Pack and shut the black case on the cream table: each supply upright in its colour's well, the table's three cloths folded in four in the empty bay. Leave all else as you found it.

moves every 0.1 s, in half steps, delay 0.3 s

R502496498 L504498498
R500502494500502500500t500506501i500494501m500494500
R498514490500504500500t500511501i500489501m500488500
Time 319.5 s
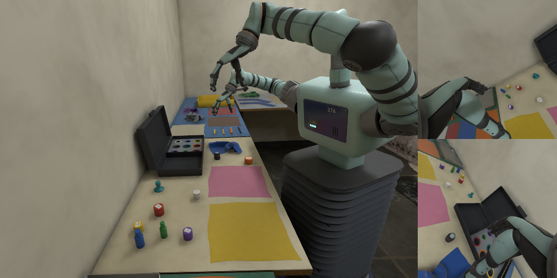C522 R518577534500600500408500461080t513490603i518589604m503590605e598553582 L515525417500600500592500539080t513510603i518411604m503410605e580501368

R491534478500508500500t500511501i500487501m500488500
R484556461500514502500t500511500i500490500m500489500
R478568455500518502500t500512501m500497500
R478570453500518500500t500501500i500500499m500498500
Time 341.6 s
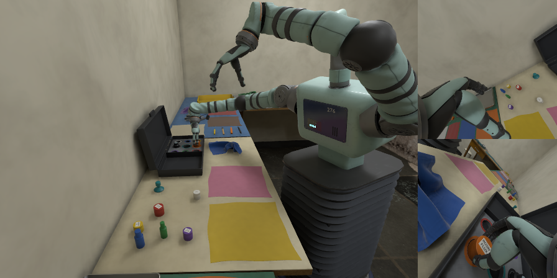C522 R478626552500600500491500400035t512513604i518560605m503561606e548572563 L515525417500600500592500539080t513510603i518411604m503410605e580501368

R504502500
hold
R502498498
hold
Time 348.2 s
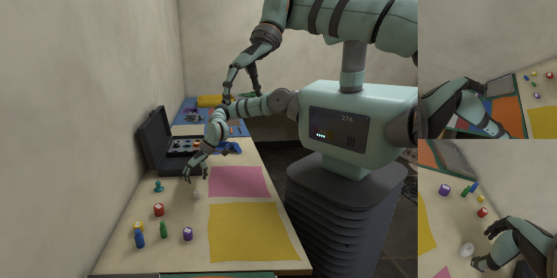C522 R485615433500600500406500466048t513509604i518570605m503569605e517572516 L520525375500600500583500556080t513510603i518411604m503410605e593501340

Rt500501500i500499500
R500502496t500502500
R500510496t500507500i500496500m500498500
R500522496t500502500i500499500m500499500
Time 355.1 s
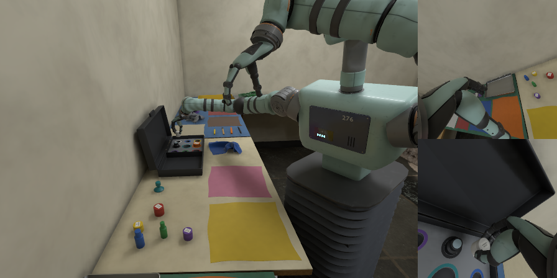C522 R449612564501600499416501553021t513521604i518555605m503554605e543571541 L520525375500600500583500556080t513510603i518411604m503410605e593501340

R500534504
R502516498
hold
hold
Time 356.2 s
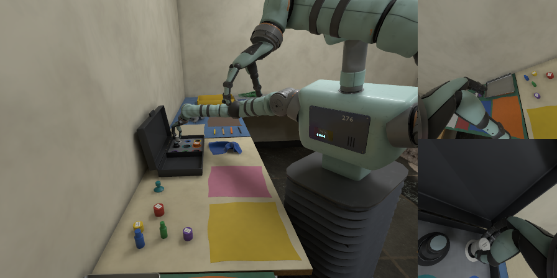C522 R447623572501600500418500558021t513521604i518555605m503554605e536574534 L520525375500600500583500556080t513510603i518411604m503410605e593501340

R504500498
R504502498
R504504498
R504506498
R504506498
R504506498
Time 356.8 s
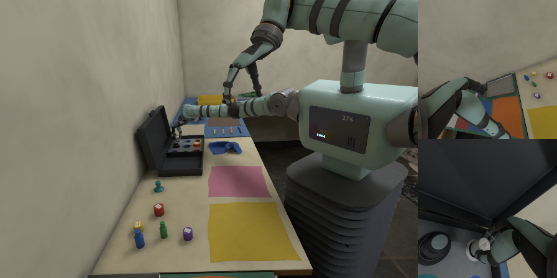C522 R447625572501600500418500558021t513521604i518555605m503554605e536575534 L520525375500600500583500556080t513510603i518411604m503410605e593501340

R504504498
R504504498
R504504498
R504504498
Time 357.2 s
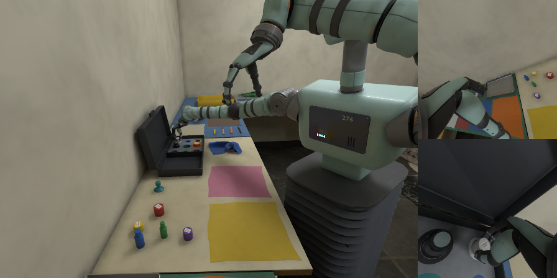C522 R447627572501600500418500558021t513521604i518555605m503554605e536576534 L520525375500600500583500556080t513510603i518411604m503410605e593501340

hold
hold
Rt501513497i499491498
Rt501506499i499496499m500498499
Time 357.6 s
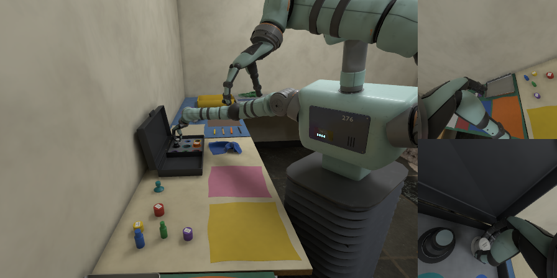C522 R447629572500600500418500558021t513521604i518555605m503554605e536576533 L520525375500600500583500556080t513510603i518411604m503410605e593501340

Rt500499500i500500499m500501500
Ri500501500
Rt500499500i500502500m500502500
Rt500498500i500502500m500502500
Rt500497500i500503500m500503500
Rt500495500i500505500m500506500
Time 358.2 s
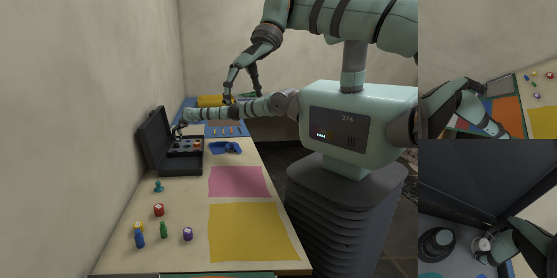C522 R447629572500600500418500558024t513519605i518556605m503555605e535576533 L520525375500600500583500556080t513510603i518411604m503410605e593501340

Rt500497500
Rm500504500
hold
hold
R502494500
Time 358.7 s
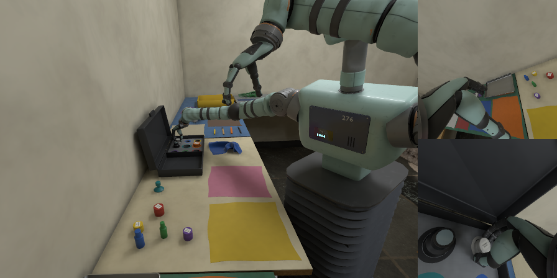C522 R447629572501600500418500558033t513515605i518562605m503561605e536577533 L520525375500600500583500556080t513510603i518411604m503410605e593501340

R504482498t500499500i499502500m500502500
R506464496
R508438490
R511420478500498500500i500501500
R516434449500492500500
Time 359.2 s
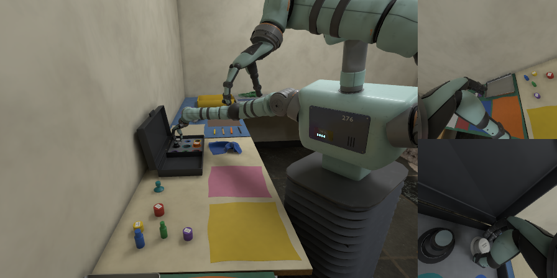C522 R447628572501600500418500558035t513515604i518563605m503563605e536576534 L520525375500600500583500556080t513510603i518411604m503410605e593501340

R521460421500488500500
R524478407498486500500
R524488403498484500500
R520492403498484500500
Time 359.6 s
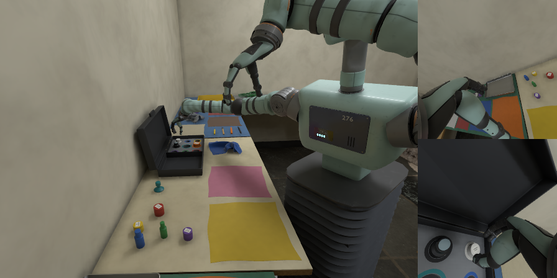C522 R449614566500600501417500556038t512514604i517564605m503565605e542571539 L520524375500600500583500556080t513510603i518411604m503410605e594501340

R518492403498482500500
R512494402498480500500
R506496402498480500500
R502496402498480500500
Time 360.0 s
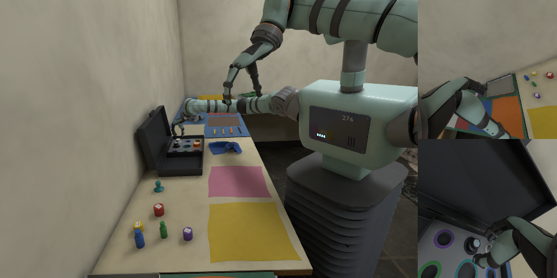C522 R453611546500600501411499546038t512514604i518565605m503565605e548572543 L520525375500600500583500556080t513510603i518411604m503410605e593501340

R500496400498478500500
R500496400498478500500
R502496402498478500500
R502496402500478500500
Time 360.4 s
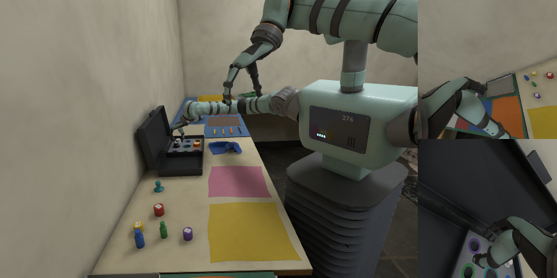C522 R454611527500600501406499534038t512514604i518565605m503565605e547572542 L520525375500600500583500556080t513510603i518411604m503410605e593501340

R502496402500478500500
R502496402498478500500e461510470
R500494402498480500500e459514466
R500496402498480500500e457514462
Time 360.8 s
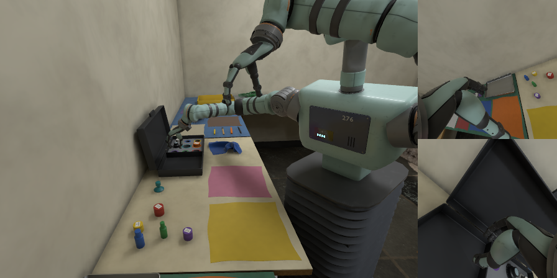C522 R454611503500600501401499517038t512514604i518565605m503565605e541572539 L520525375500600500583500556080t513510603i518411604m503410605e593501340

R498496404498478500500e458518456
R488498405498480500500
R476500409498482500500
R464504412500484500500
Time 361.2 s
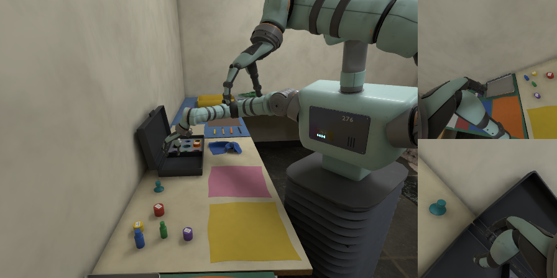C522 R454611481500600501400500501038t512514604i518565605m503565605e532573532 L520525375500600500583500556080t513510603i518411604m503410605e593501340

R457508416500486502500
R463516426498488502500
R472522443498492502500
R483524467
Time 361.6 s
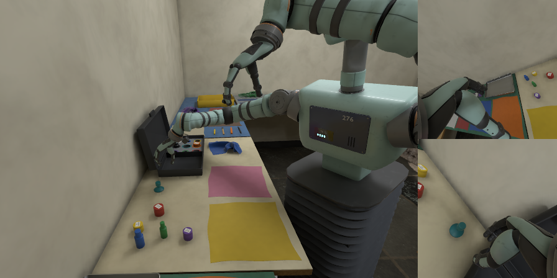C522 R448612461500600501401501487038t512514604i518565605m503565605e522578519 L520525375500600500583500556080t513510603i518411604m503410605e593501340

R494520488498498500500
R500510498500498500500
R502502500
hold
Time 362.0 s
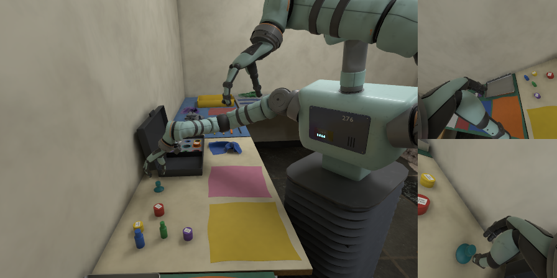C522 R441617449500600500402500481038t512514604i518565605m503565605e516583506 L520525375500600500583500556080t513510603i518411604m503410605e593501340

hold
R504500500t500502500i500498500m500497500
R504506500t500504500m500499500
R504516500t500502500m500498500
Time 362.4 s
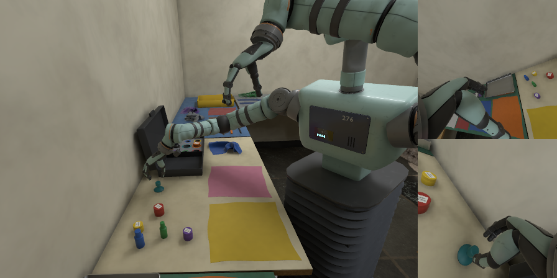C522 R441619448500600500402500480038t512514604i518565605m503565605e516584506 L520525375500600500583500556080t513510603i518411604m503410605e593501340

R504522498t500504500i500498500
R506522496t500499500i500499500
R506520498t500499500
R504514500498498502500
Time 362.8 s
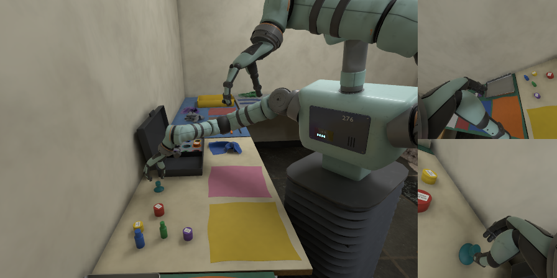C522 R441621448500600500402500480034t513516605i517563605m503563605e517585506 L520525375500600500583500556080t513510603i518411604m503410605e593501340

R502506500
R504500500500500500500
hold
R502496498
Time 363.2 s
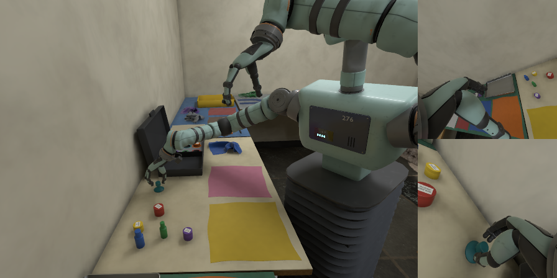C522 R442627448500600500402500480033t512516605i517562605m503562605e518587506 L520525375500600500583500556080t513510603i518411604m503410605e593501340

hold
Rt500503500i500498500m500497500
Rt500505500i500495500m500495500
Rt500505500m500495500
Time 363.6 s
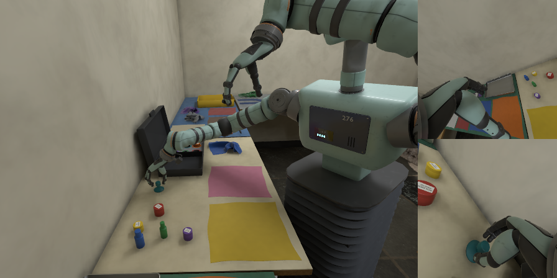C522 R442627448500600500402500480033t512516605i517562605m503562605e518587505 L520525375500600500583500556080t513510603i518411604m503410605e593501340

Rt500505500i500495500m500495500
Rt500505500i500495500m500495500
Rt500504500i500495500m500495500
Rt500504500i500495500m500495500
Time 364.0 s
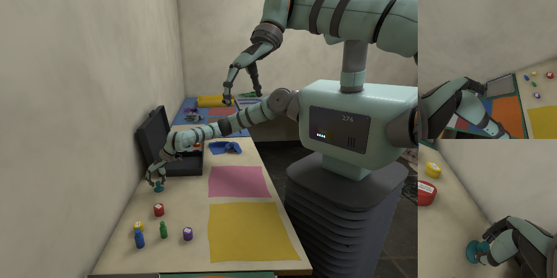C522 R442627448500600500402500480025t513520605i517558605m503558605e518587505 L520525375500600500583500556080t513510603i518411604m503410605e593501340

Rt500500499i500495500m500499500
Ri500495500
Rt500506499i500498499m500498499
Rt501512497i500497498m500496498
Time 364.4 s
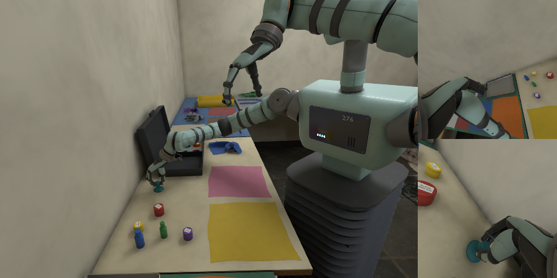C522 R442627448500600500402500480017t513524605i517553605m503554606e518587505 L520525375500600500583500556080t513510603i518411604m503410605e593501340

Rt501511498m500497499
Rt501510498i500495499m501496499
Ri500495499
Rm501495498
